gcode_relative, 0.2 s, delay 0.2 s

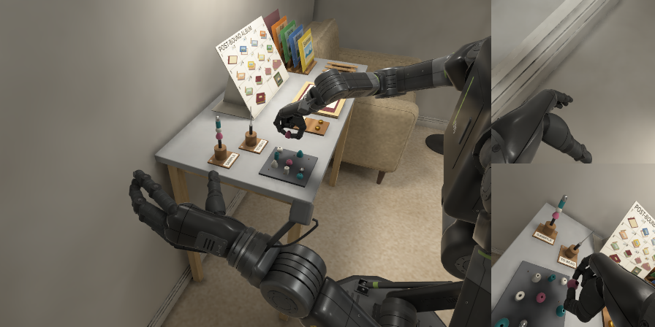R 464 -157 86, 1 3 -100, 97 -24 0, 7, tips 18 31 107, 18 62 108, 6 44 65, -10 41 58, -21 41 53. L 474 362 336, 76 -65 5, -60 -73 -32, 96, tips 15 12 123, 21 -106 124, 4 -106 125, -13 -107 122, -28 -104 102. Base. Camera 221 640 662, 34 -69 -64, -90 -43 -2

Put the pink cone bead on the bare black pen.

T1 G91 G1 X39.9 Y-15.7 Z19.1 A0.0 B-0.2 C3.9 S0.0
T1 M100 (ring) -0.4 1.1 -1.1
